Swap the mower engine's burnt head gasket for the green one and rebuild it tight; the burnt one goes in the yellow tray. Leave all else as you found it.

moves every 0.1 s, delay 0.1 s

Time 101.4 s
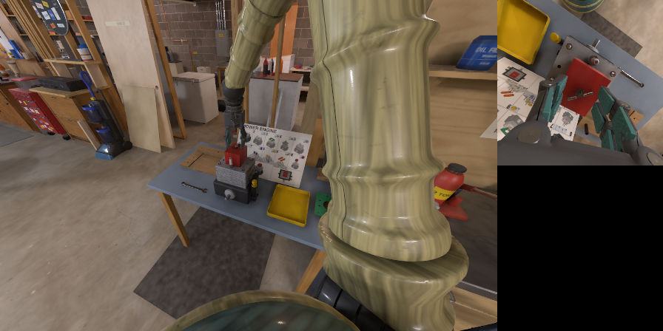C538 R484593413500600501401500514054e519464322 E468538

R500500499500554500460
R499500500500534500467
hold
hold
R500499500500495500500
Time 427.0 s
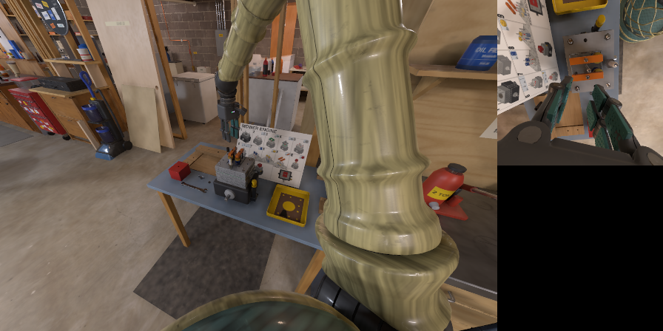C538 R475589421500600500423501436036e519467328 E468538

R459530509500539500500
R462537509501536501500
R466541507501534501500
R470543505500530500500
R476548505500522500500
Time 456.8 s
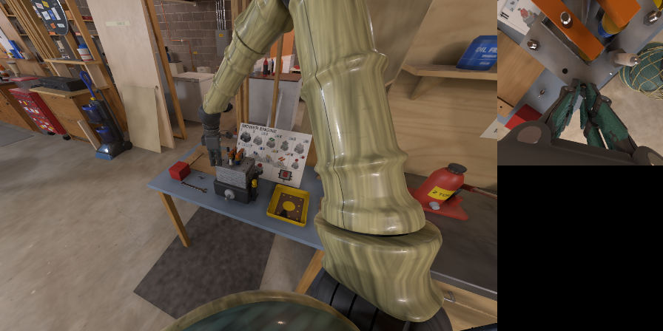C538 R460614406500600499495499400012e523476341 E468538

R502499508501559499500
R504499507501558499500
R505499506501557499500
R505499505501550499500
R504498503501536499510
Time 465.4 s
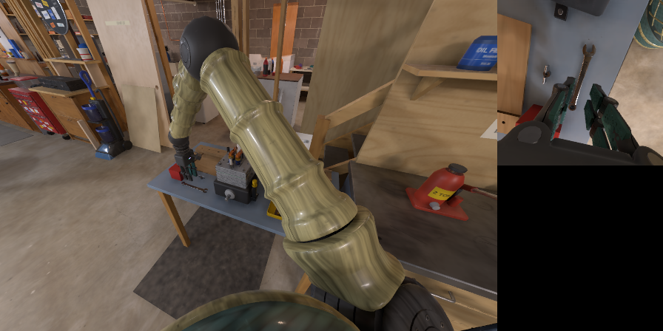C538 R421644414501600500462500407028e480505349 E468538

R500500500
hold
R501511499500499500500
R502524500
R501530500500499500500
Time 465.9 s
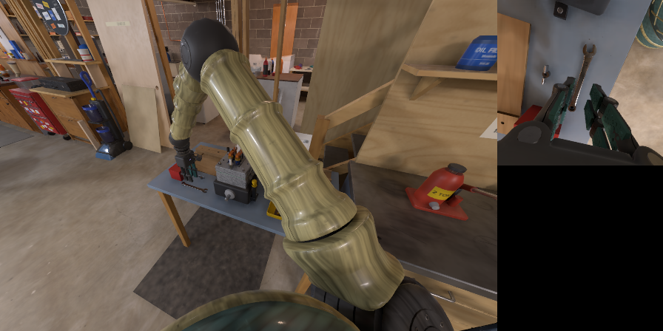C538 R421647415500600501463501407028e480505350 E468538

R500528500
R500523499
R500521499
R500514500
hold
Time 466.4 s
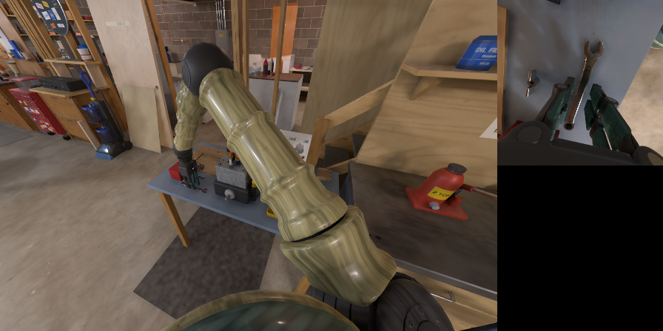C538 R421660414500600501464501407028e477514354 E468538

hold
hold
hold
R500502501
R500504500
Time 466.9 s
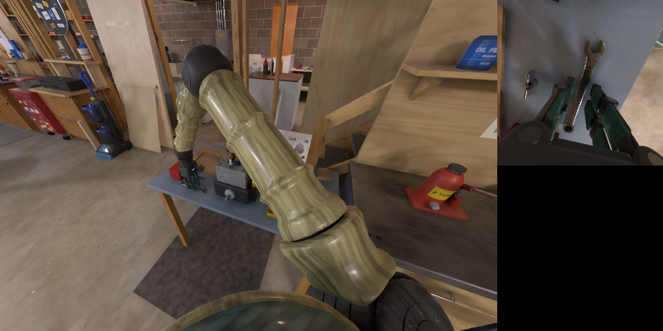C538 R421662414500600501464501407028e477515354 E468538

R500505500
R500505500
R500504500
R500500500
hold
hold
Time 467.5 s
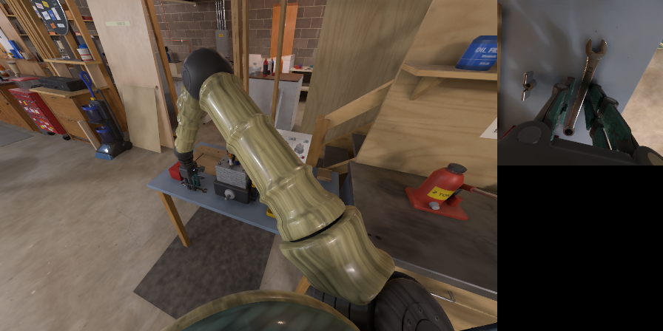C538 R421663415500600501464501407028e476517355 E468538

R500500499
hold
hold
R500500499500500500472
hold
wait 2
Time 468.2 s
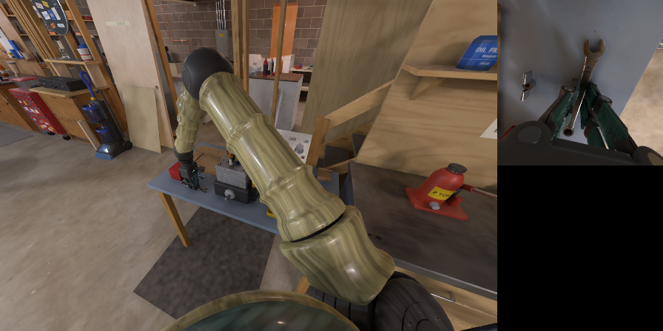C538 R421663414500600501464501407013e476516355 E468538

hold
hold
R500481500
R500463500
R500454500
R501455500
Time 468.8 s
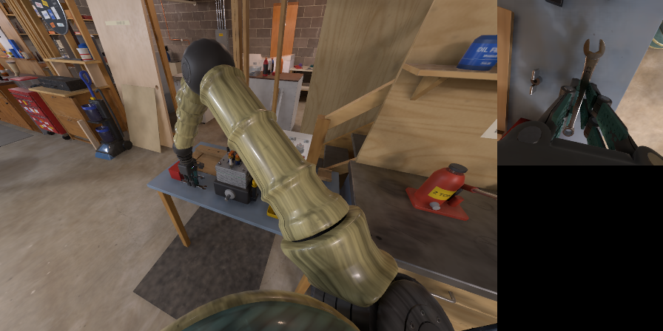C538 R421658414500600501464501407013e479511352 E468538

R506456505499501500500
R512455509499503500500
R519453514500505500500
R524451518500506500500
R526452520500506500500
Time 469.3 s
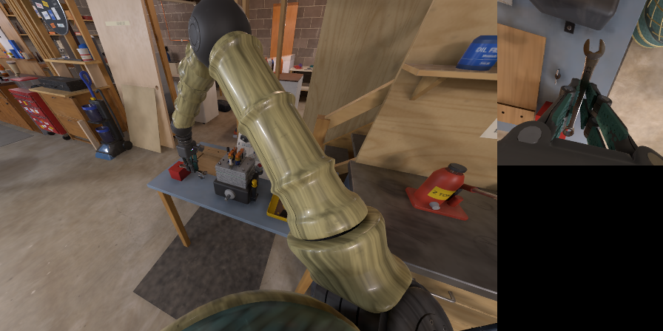C538 R426631418500600501460501409013e488497348 E468538

R527454521500506500500
R530458523500507499500
R532465525500507499500
R534482527500508500500
R534500526500509500500
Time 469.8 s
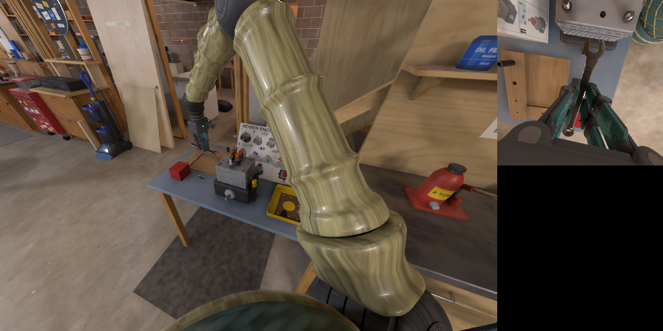C538 R442607431500600501448501414013e501487346 E468538

R523511518
R509515507
R500516500
R499514498
R500509499
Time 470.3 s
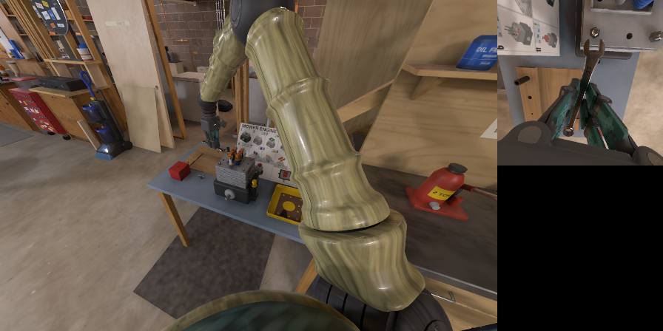C538 R452611439500600501442500419013e505490351 E468538

hold
hold
hold
hold
hold
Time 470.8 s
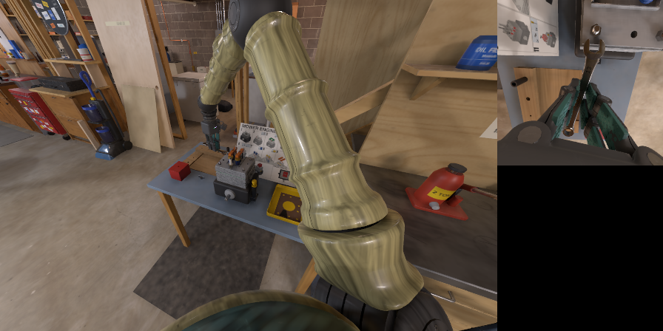C538 R452614439500600501442501419013e505491351 E468538

hold
R501500498
R503500498
R503500498500501500500
R503500498
R503501498
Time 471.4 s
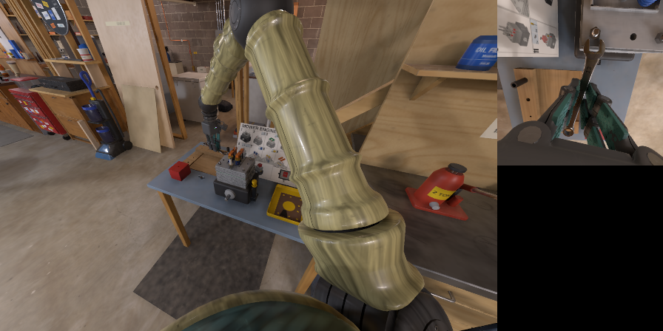C538 R453614438500600501441501419013e505490351 E468538

R503501499
R504501500
R504500501
R504500501
R503500501500500500500
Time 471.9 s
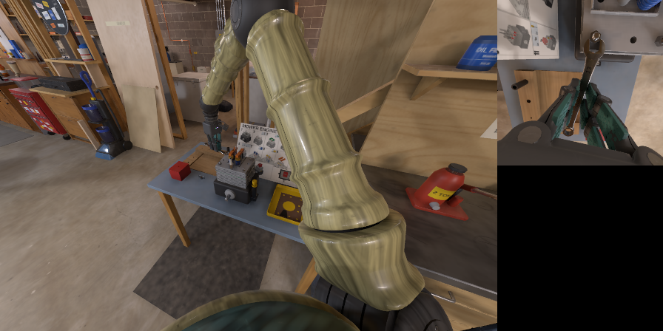C538 R455614438500600501441501419013e506490351 E468538

R504501501500501500500
R504500501500502500500
R504500501501503500500
R504500501501502500500
R503500499
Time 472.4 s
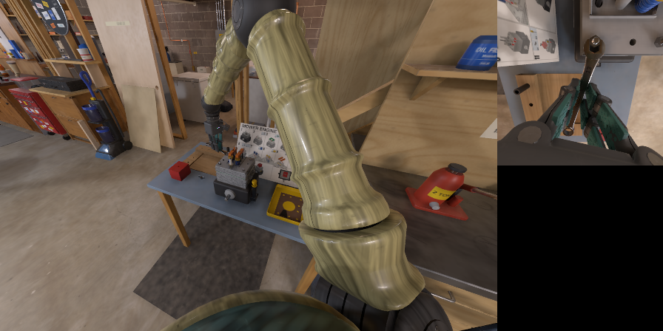C538 R456614439500600500437500423013e506490351 E468538

R503500499500500500500
R503500499
R502500499
hold
R501500500500500500500
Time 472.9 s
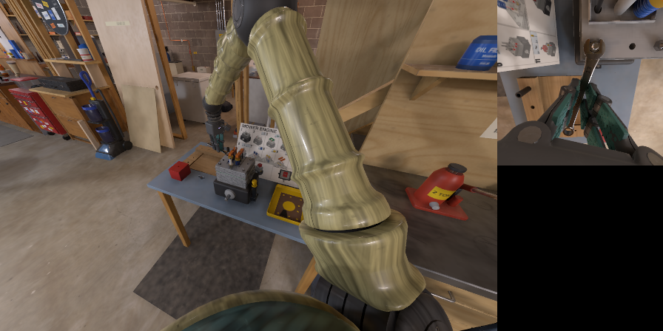C538 R458614438500600501436501423013e507489351 E468538

hold
hold
R503499504500507500500
R506499507500515500500
R508499508501517500500
R509499508501517500500
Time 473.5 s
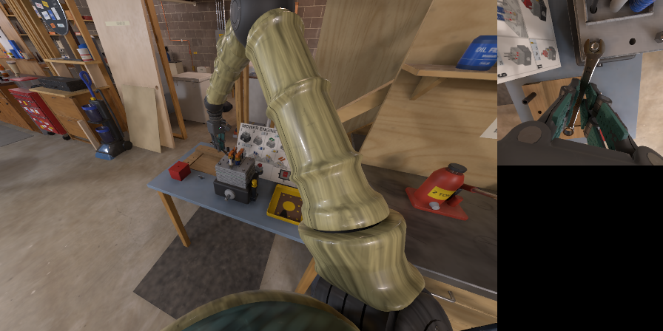C538 R459614440500600500425500433013e506490351 E468538

R510499508500518500500
R511499508500518499500
R511499507500518499500
R512499506501519499500
R513499505501518499500
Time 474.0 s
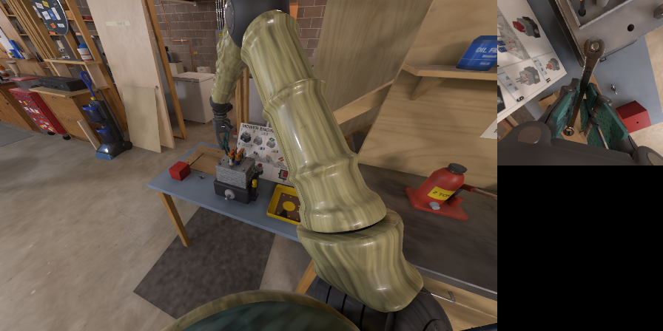C538 R465614444500600500408500461013e503491351 E468538

R513499504500519499500
R514499503500519499500
R514499503500518499500
R514499502500519499500
R515499501500519499500
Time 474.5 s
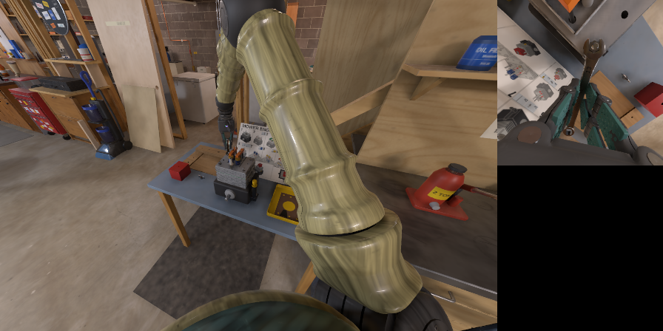C538 R471614445499600501400499492013e501490349 E468538

R516499500500520499500
R515498498500519499500
R516498497500520499500
R515499496499520499500
R515499495499519499500
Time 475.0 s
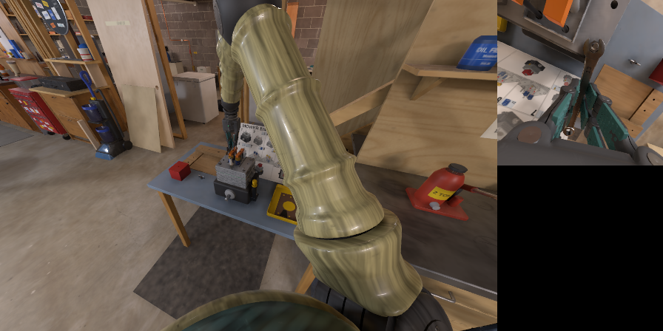C538 R477614445499600502404498527013e499489347 E468538

R515498494499519499500
R516498492499521498500
R515498491499520498500
R514498490498520499500
R514498489498521499500
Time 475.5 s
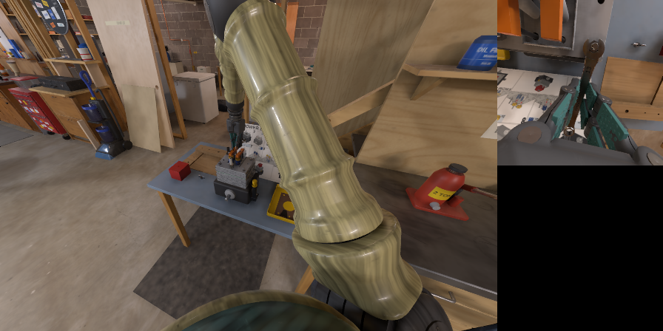C538 R483614442499600502417498556013e496487343 E468538

R511498491498515499500
R508498492498511499500
R508498492498509499500
R507498492498509499500
R507498492498508499500
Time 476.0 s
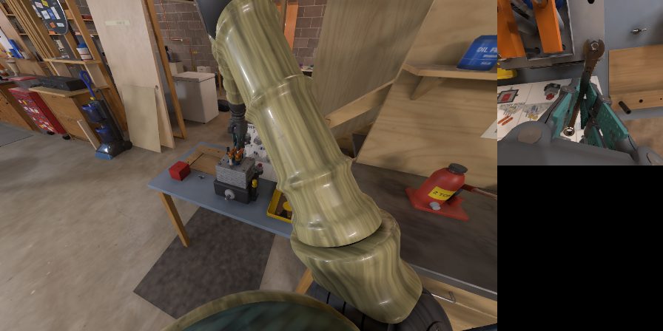C538 R486614440500600503430498572013e493486340 E468538

R507498492498509499500
R509498489498514500500
R510498486498519500500
R510498484498520500500
R509498484497519499500
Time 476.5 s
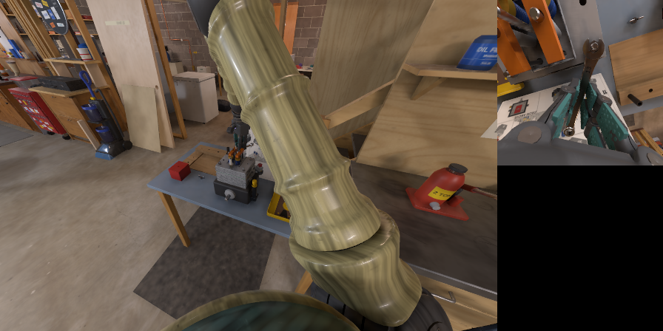C538 R488614437500600503443497582013e490486338 E468538

R507498487497514499500
R504498491
hold
hold
R501498498498500500500
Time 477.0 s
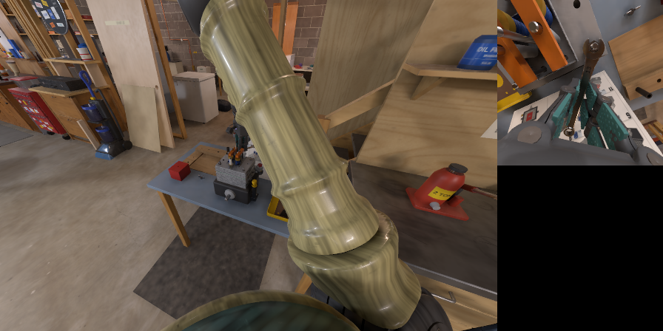C538 R490614435500600503457498590013e487486335 E468538

R499498502498496500500
R499498503
R500499502499498500500
R506501506
R511497511
